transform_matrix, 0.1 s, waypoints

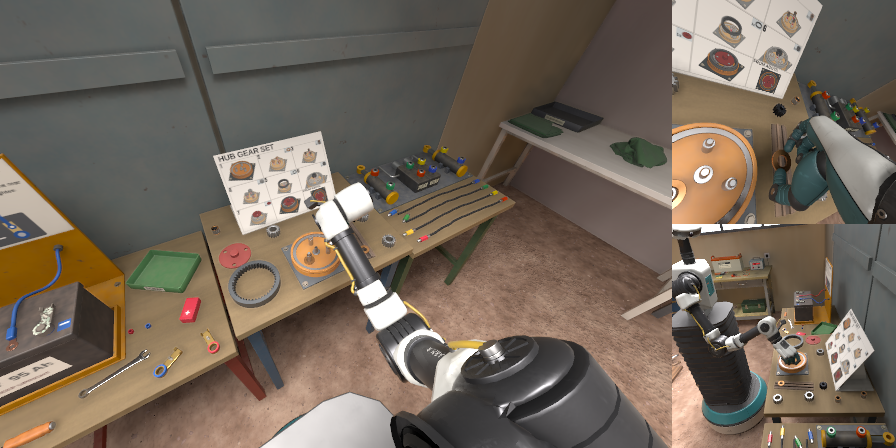R 527 -370 93, 0 1 -100, 82 -57 -1, 16, tips 17 25 107, 17 66 109, 6 45 64, -10 43 57, -22 41 51. Base. Camera 94 -48 662, 58 -39 -72, -53 -85 3
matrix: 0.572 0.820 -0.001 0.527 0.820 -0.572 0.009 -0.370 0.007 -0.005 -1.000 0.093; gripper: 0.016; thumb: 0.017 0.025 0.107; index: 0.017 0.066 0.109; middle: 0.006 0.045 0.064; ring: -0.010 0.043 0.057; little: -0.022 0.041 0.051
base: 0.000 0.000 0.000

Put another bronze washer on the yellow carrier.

matrix: 0.746 0.665 0.003 0.518 0.665 -0.746 0.008 -0.333 0.007 -0.005 -1.000 0.096; gripper: 0.001; thumb: 0.017 0.030 0.104; index: 0.018 0.057 0.105; middle: 0.006 0.045 0.063; little: -0.021 0.041 0.051
base: 0.000 0.001 -0.001
